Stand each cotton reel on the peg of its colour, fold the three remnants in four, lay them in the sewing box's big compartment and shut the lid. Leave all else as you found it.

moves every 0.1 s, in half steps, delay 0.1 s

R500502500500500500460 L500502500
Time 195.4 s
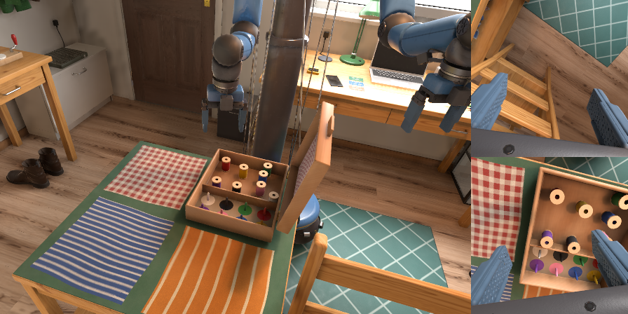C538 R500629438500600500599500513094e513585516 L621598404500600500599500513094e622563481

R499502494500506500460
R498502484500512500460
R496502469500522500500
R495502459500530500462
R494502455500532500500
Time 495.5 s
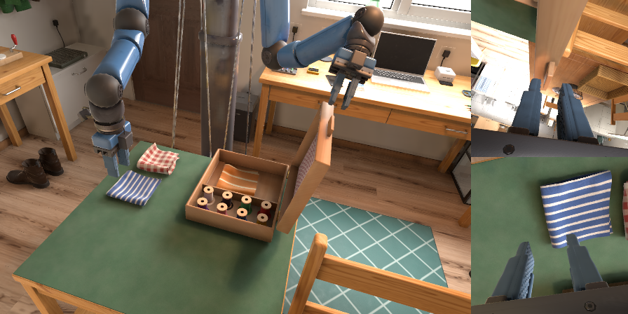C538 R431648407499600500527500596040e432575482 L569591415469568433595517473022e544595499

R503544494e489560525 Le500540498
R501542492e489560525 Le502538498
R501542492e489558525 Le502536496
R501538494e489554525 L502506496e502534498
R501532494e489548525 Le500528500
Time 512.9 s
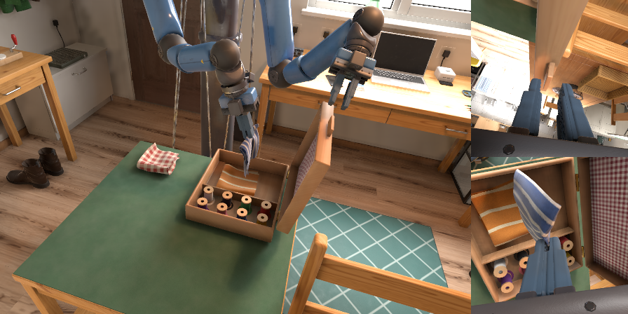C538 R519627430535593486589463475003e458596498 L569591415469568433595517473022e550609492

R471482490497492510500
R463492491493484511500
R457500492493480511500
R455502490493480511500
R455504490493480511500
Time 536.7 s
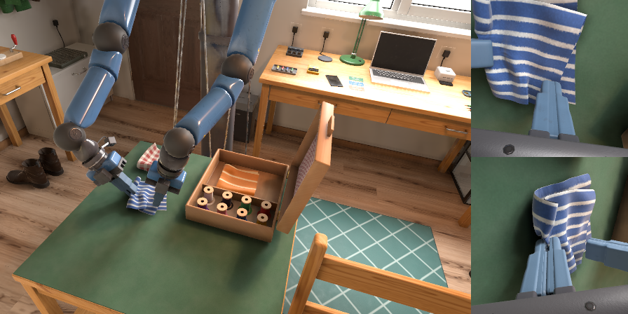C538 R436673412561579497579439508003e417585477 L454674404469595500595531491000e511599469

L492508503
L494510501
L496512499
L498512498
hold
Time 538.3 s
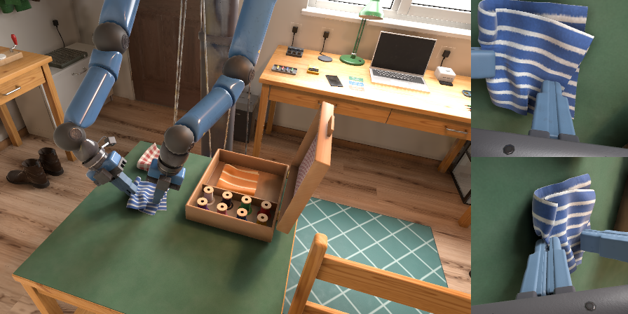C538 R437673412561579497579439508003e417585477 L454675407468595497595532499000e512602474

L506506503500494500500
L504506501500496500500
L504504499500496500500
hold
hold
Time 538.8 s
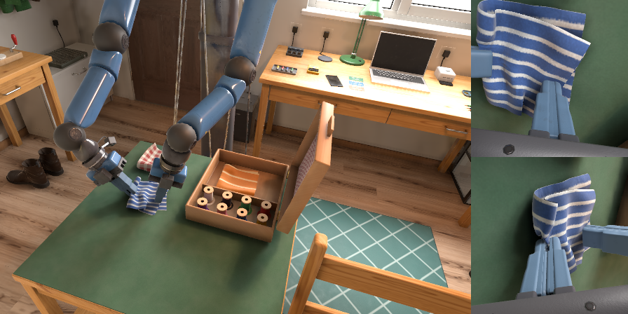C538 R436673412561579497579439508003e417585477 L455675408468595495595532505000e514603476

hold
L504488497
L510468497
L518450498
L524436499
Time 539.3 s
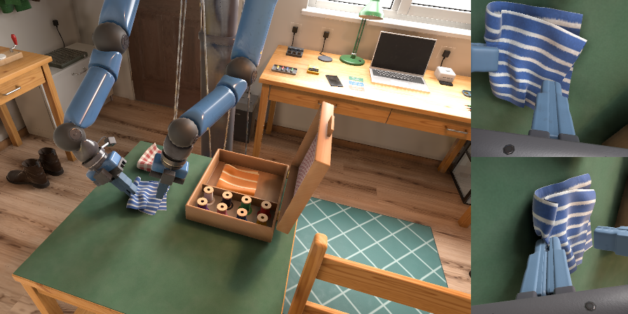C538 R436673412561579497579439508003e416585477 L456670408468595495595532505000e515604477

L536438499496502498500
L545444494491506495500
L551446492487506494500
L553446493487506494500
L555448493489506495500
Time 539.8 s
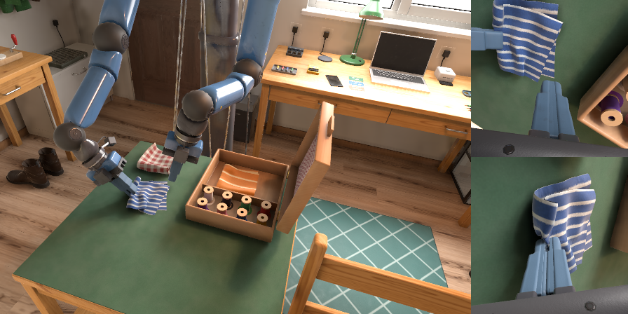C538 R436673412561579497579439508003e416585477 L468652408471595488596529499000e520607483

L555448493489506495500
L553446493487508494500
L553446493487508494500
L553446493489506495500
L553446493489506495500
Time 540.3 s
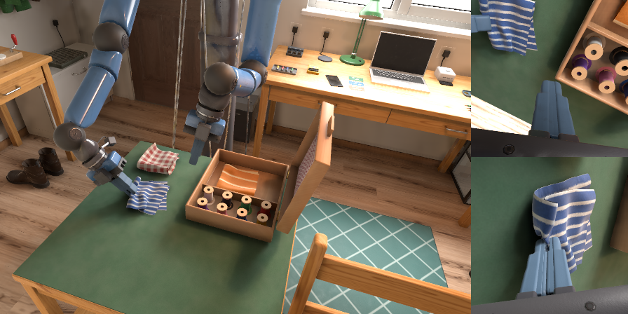C538 R436673412561579497579439508003e416585477 L481637408474594479596525490000e525609488

L555448493487506494500
L553450493487506494500
L543458493491504495500
L531470494492504497500
L517486494
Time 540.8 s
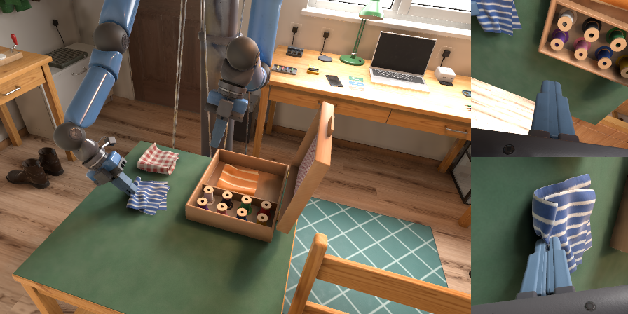C538 R437673412561579497579439508003e416585477 L496621407477592468597518482000e528609489

hold
L501504494
hold
R499508490500500500513
hold
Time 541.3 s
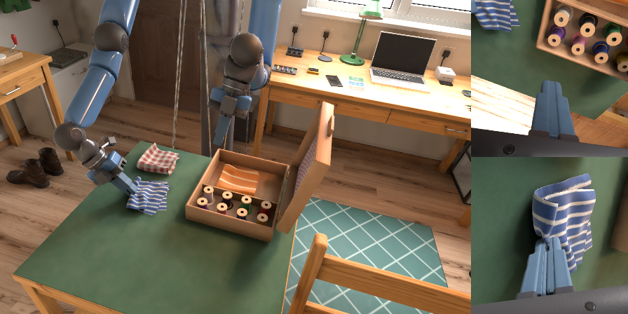C538 R436673412561579497579439508003e416585477 L497619407477592468597518481000e528609489

hold
hold
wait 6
R499510492
hold
hold
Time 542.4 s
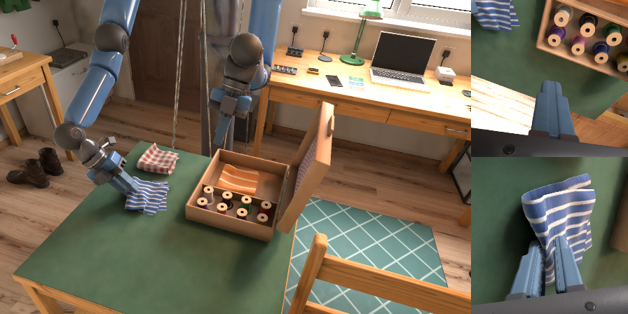C538 R436673412561579497579439508016e417585477 L497619407477592468597518481000e528609489

hold
R497500490
R493490491
R493488493502500498500
R495488495
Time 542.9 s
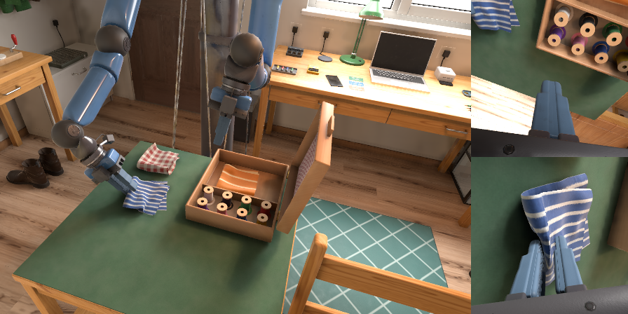C538 R435670412561579497579439508016e417587479 L497619407477592468597518481000e528609489

R497494494
R499504494
hold
hold
hold
hold
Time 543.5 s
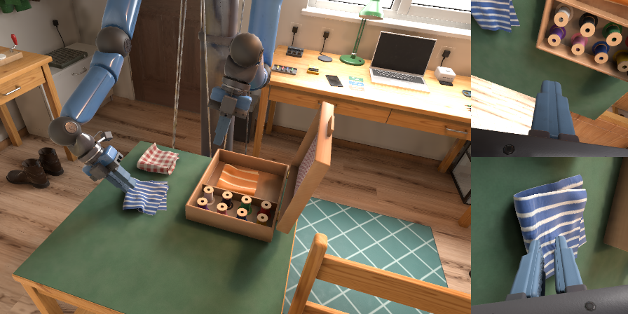C538 R435668412562579498579439508016e416589481 L497619407477592468597518481000e528609489

R501504494499500506526
R501502494498500514500
R502500496499500520500
R502498496499502522500
R502496496497502524500
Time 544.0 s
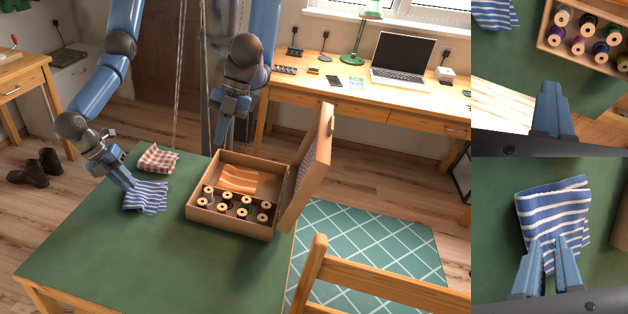C538 R435667412554584497584446509016e419593485 L497619407477592468597518481000e528609489

R502496496499500526500
R501498496499502526500
R501498494497502524500
R501496496499500524500
R501494496499500526500
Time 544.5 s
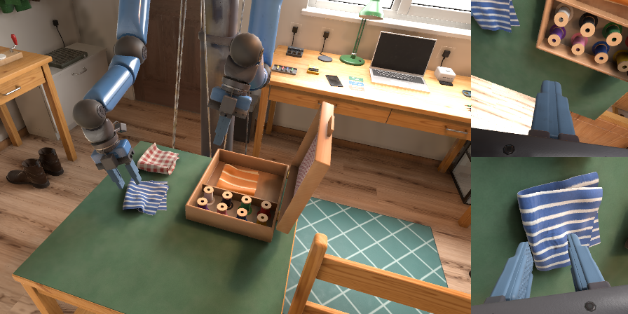C538 R435665412531595494595470508042e425598491 L497619407477592468597518481000e528609489

R502496496497502526500
R502496496497502526500
R501494496499502526500
R501494496499502524500
R502496496497500520500
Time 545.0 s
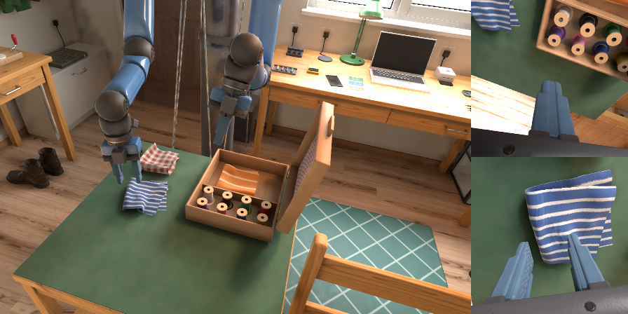C538 R435662413506599491600495507042e431599494 L497619407477592468597518481000e528609489

R502498496498500514500
R501500494501500508500
R501504494
hold
R501506496500500500500
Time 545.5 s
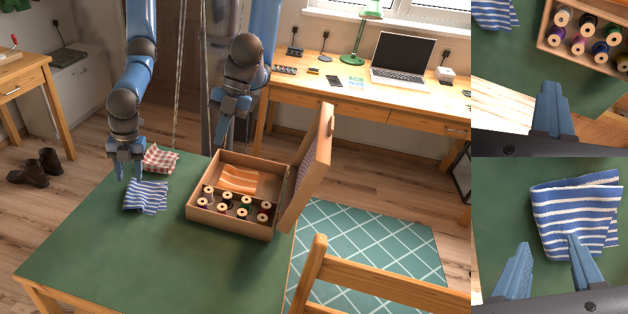C538 R435660413497599490600504507042e433600494 L497619407477592468597518481000e528609489

R501506496500500500504 L504502497500500500522
R501508494 L514496498498500500500
R503512494502500500500 L528488500494500499500
R503514494502500498500 L542478501490502499500
R501516494504500499500 L550470500488502498500
R501518494 L554468501488502500500
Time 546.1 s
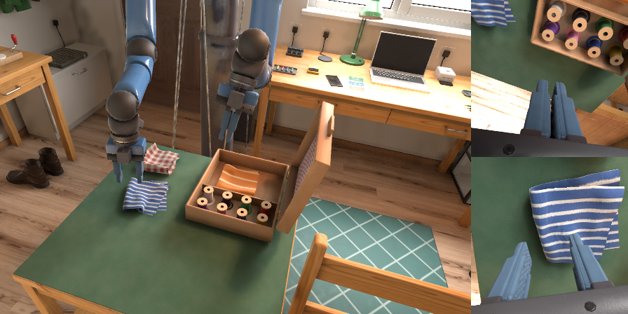C538 R435662413497600491600504507046e433599494 L501616407477591464597516480007e530610490

R501518494502498498500 L556470501488502500500
R501518494504498499500 L556468501488500498500
R501518494 L556468501488500498500
R501518494504500499500 L554470501488502498500
R501518494 L554470501488502498500
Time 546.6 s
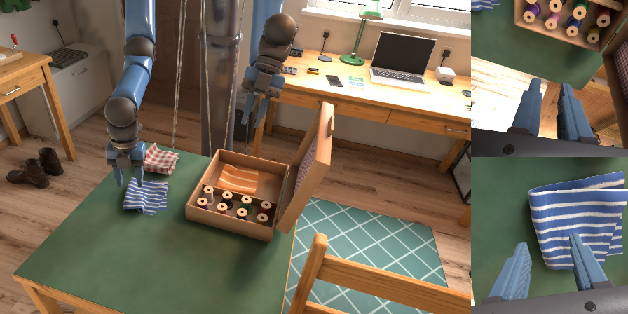C538 R435665412498600494600502508046e433598491 L518605409477585453596513477022e533610493

R501516492502500500500 L556468501488502500500
R501518494504500501500 L556468501488502500500
R501518494504500499500 L556468501488500498500
R501518492504500499500 L554470501488500498500
R501518492 L558480501490500501500
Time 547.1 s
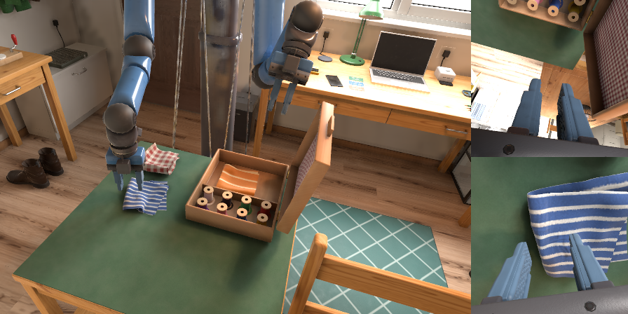C538 R435669412499600498600501508046e433596488 L533595411476579443596510474022e537610492

R501518494502498498500 L562492502494500503500
R501520494 L564500502495500505500
R501520492502500500500 L564504502495500507500
R503520494 L564504502495500507500
R503518492 L566504502495498505500
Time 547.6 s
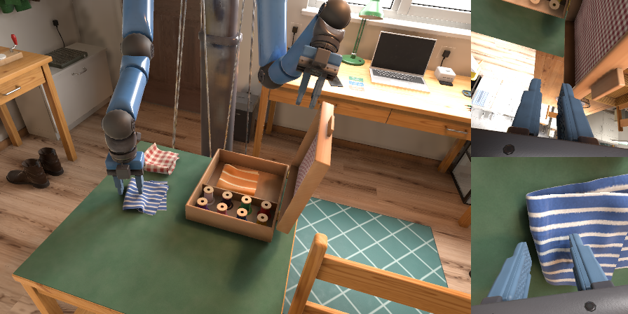C538 R434672412500600500600500509046e432594486 L548591412474574438596511473022e543610493

R501518492 L566504502495498505500
R501520492 L562504502495498507500
R501518492 L552504501495498505500
R501514494 L540504499498500504500
L523504497
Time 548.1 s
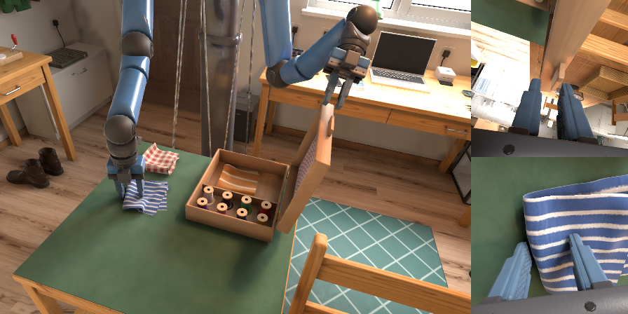C538 R435676412500600500600500509046e433592484 L566591414470568433595516473022e549609493

L508504497
R501508492 L502504496
hold
hold
hold
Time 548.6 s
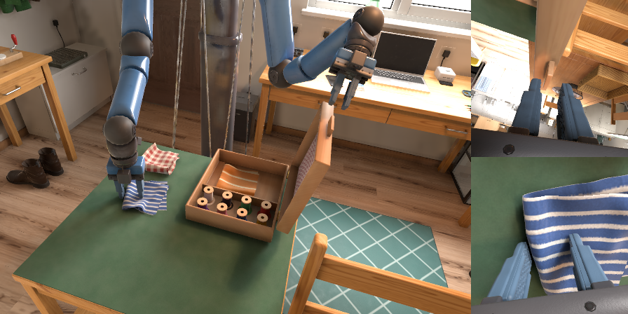C538 R434676412500600500600500509046e433592484 L569591415469568433595517473022e550609492

hold
L505504495
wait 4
R501510492
hold
hold
hold
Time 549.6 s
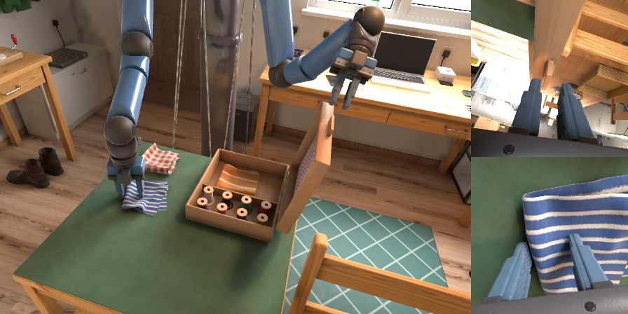C538 R434677412500600500600500509046e433592484 L569591414469568433595517473022e551608492

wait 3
R503510492500500500491
R505510493
R507510495
R509510493
hold
hold
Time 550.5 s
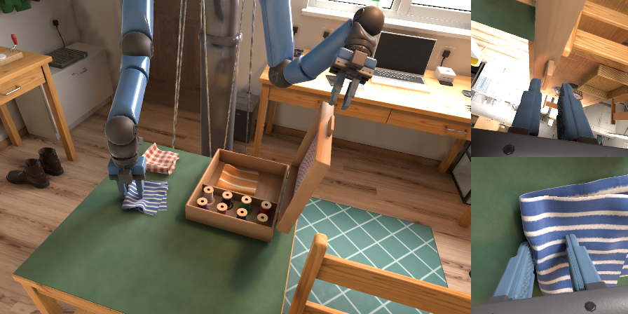C538 R435677412501600500600499509039e433592484 L569591414469568433595517473022e551609492

hold
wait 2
R503510494500500502490
R505510495
R507510493
R507512493
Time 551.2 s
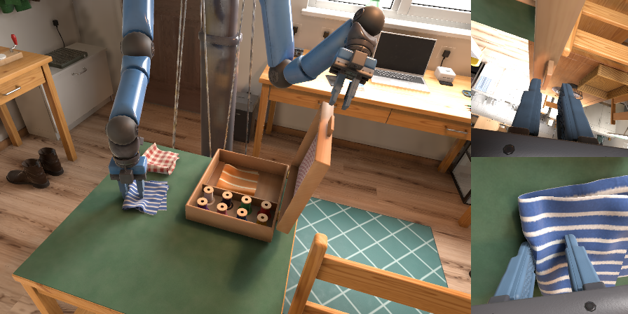C538 R436676412500600499600500509037e433592484 L569591414469568433595517473022e551609492

hold
hold
R501512494
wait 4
R503512494500500500490
R505512495500500500490
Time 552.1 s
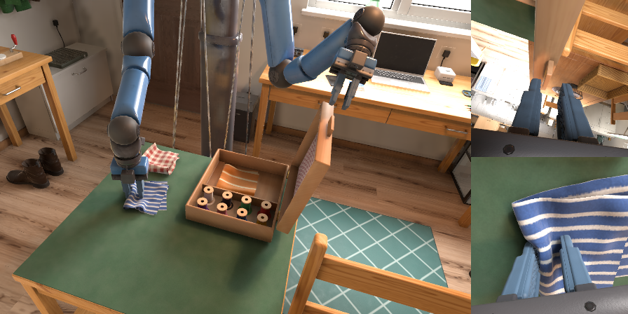C538 R437677412500600499600500509027e434592484 L569591415469567433595517473022e551609492

R507512495502502500490
R507512495
hold
hold
hold
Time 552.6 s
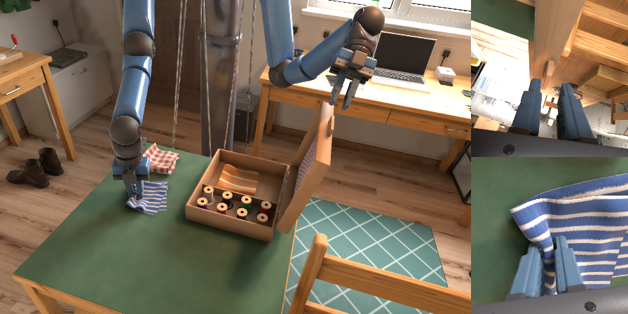C538 R438677412500600500600500509017e434592484 L569591415469567433595517473022e551609492

hold
hold
hold
R503510494500500500497
R505512495
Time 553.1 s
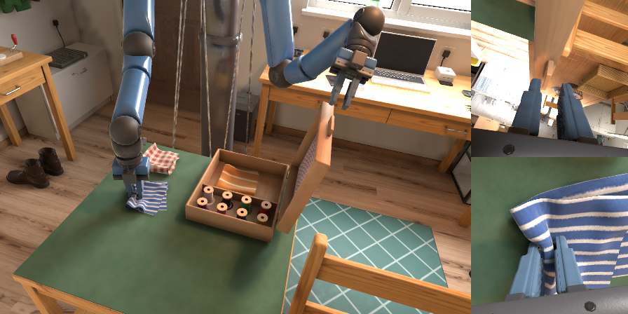C538 R438677412500600500600500509017e434592484 L569591414469568433595517473022e551609492

R507512493
R507512495
R507512495500500500497
hold
R503512494502500500497
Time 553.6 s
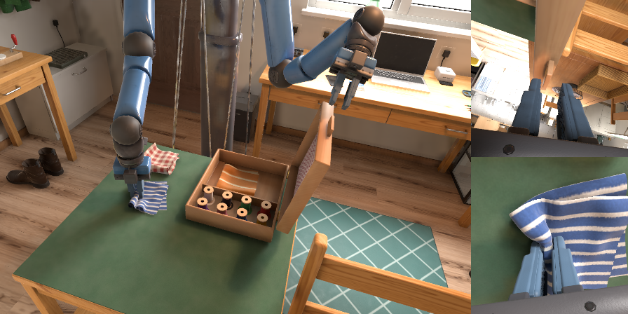C538 R439676412500600499600500509012e434592484 L569591414469568433595517473022e551608492

hold
hold
hold
R505496495
R509482495
R513470496500500500497
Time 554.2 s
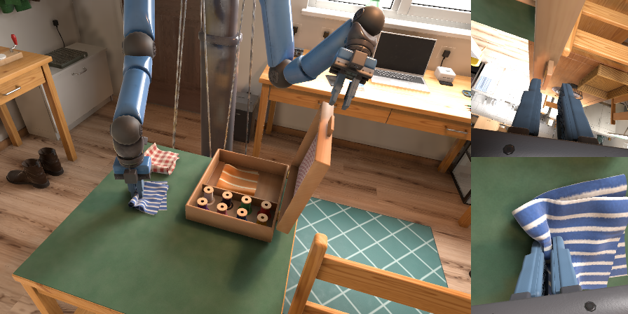C538 R439675412500600500600500509010e434593484 L569591414469568433595517473022e551609492

R515460496
R517454496500500502500
R519456496498502502500
R523458497498504502500
R525458497498504502500
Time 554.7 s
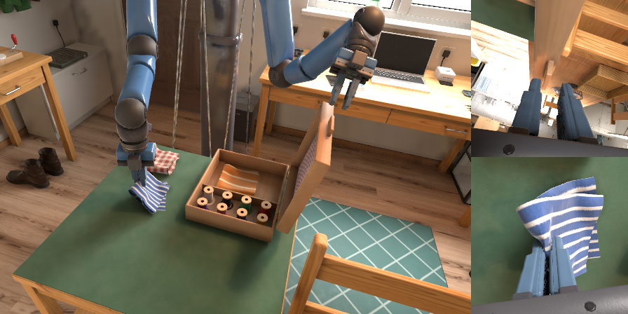C538 R443663413500600498600501508009e436596489 L569591414469568433595517473022e551608492

R525458497498504502500
R526458499498504500500
R528460504496506498500
R529462508497510496500
R533466512497514492500
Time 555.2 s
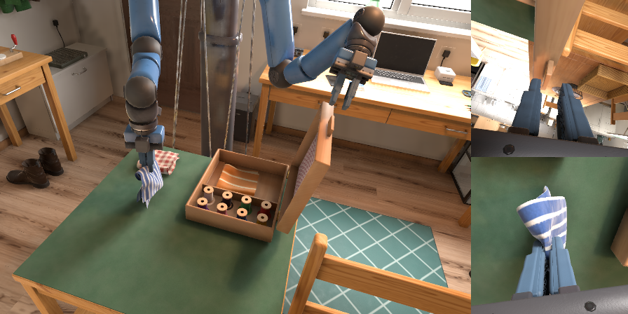C538 R449650414499600495600501504008e438598492 L569591414469568433595517473022e551608492

R534468516498516488500
R534468520498518488500
R532470520498518488500
R529476514497514490500
R521484509499510494500
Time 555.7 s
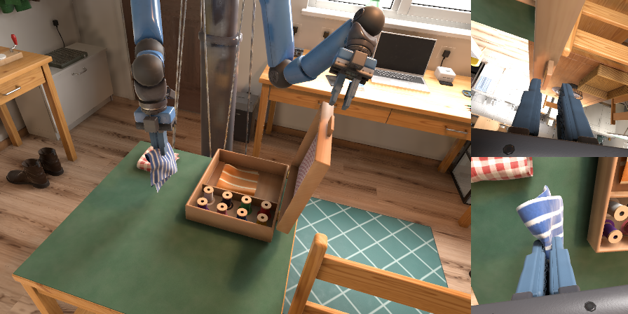C538 R457640420507599491599492490008e439601498 L569591414469568433595517473022e551609492

R512494502501506496500
R504502497
hold
hold
hold
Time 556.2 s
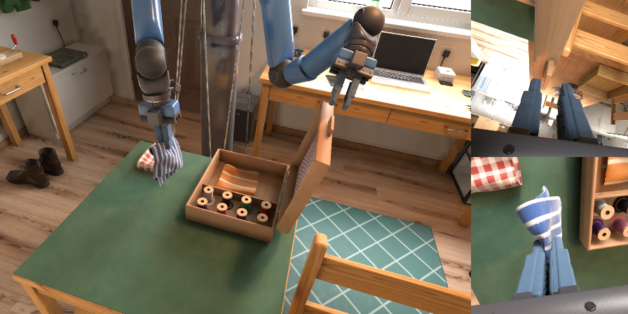C538 R461636422511599490598487483008e439602499 L569591414469568433595517473022e551609492

R502504496
hold
hold
hold
hold
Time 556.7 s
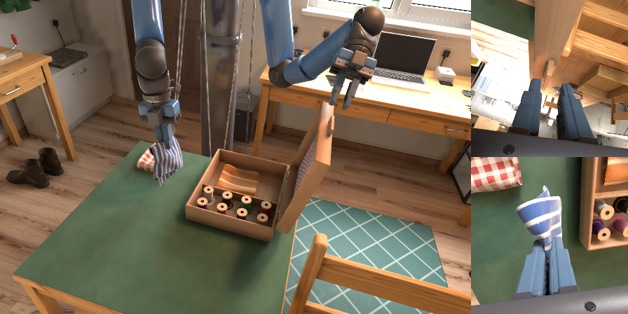C538 R461636422511599490598487483008e439602499 L569591414469568433595517473022e551609492

R512502500
R525500507500500498500
R539500513501500496500
R546500516501502496500
R548500518502502496500
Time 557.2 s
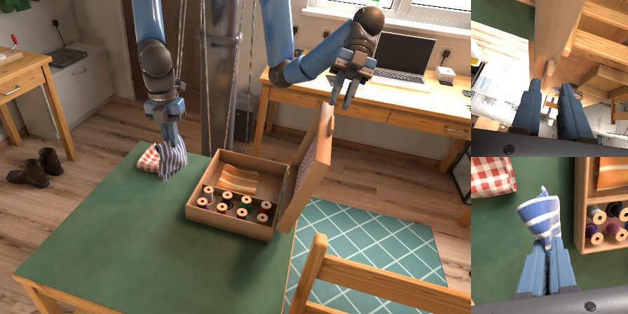C538 R466635424513599489598486483008e441602500 L569591414469568433595517473022e551609492

R548498518503500494500
R548498518501500494500
R548498518501500496500
R550498516502500496500
R551500513503500494500
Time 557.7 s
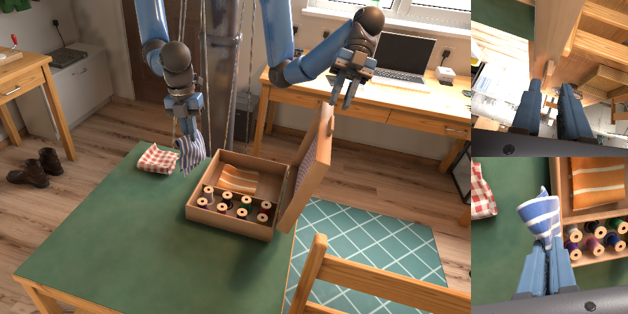C538 R477634430516598490597482482008e444603503 L569591414469568433595517473022e551609492

R552504507503500494500
R552506501502500496500
R553506495502500496500
R553508493504500497500
R555508493
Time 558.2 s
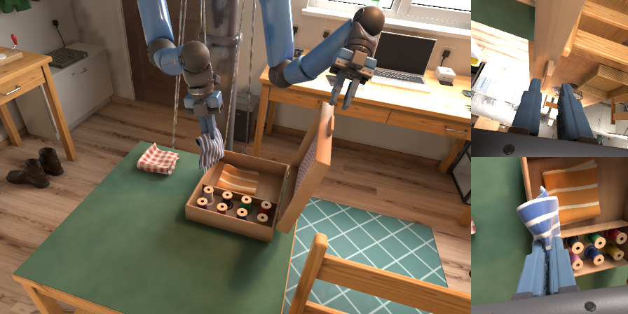C538 R491634433520598492596479482008e449601502 L569591414469568433595517473022e551609492

R555508493502498496500
R555508493502498496500
R553508493502498496500
R554510491502500496500
R552514488502500498500
